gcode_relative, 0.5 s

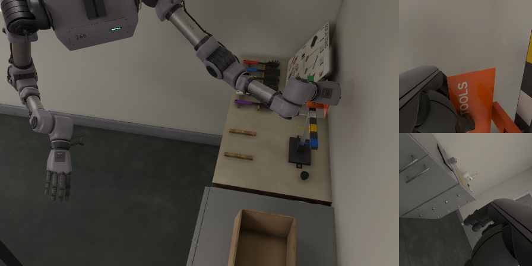R 368 -283 115, 34 -40 -85, 94 4 35, 96, tips 15 -12 123, 26 105 124, 5 106 125, -16 106 122, -40 102 103. L 512 682 314, -61 56 -56, -68 -73 1, 0, tips 15 -42 124, 21 -54 125, 5 -53 125, -12 -43 56, -28 -40 51. Base. Camera 1227 -119 1148, -64 27 -72, 40 92 -1

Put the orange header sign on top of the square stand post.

T2 G91 G1 X-0.3 Y0.1 Z-9.7
